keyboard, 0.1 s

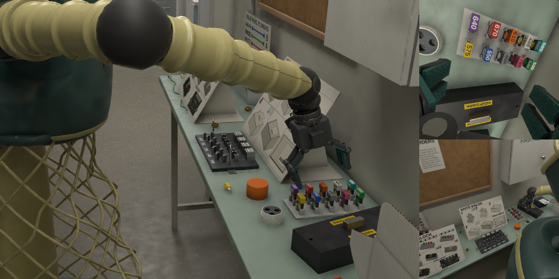R 279 553 1132, 30 95 2, 93 -30 20, 112. Camera 1532, 1 38 92, 100 -2 0

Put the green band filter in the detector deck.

> d8 f4 w4 e1 l1 x40
